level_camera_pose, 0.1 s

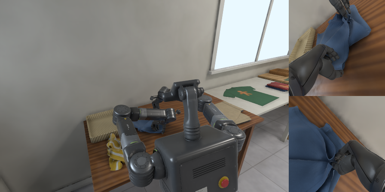R 74 659 1107, 7 99 -12, -52 14 84, 0, tips 15 29 123, 21 44 123, 4 45 124, -12 47 122, -28 88 110. L 82 685 882, -2 100 3, 60 4 -80, 39, tips 15 -18 125, 21 -72 126, 4 -72 126, -13 -70 122, -28 -72 109. Base. Camera 701, -2 41 91, 100 5 0
R518665527507599488448514584000t500500500i500500500m500500500r500500500l500500500 L521671471498600503560504420039t500500500i500500500m500500500r500500500l500500500 B500500500

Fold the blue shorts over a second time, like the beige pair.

R518665527507599489448514584000t505537483i497481489m501490494r500501500 L520672471497600504560505420029t500495500i500506500m500506500r500506500l500505500
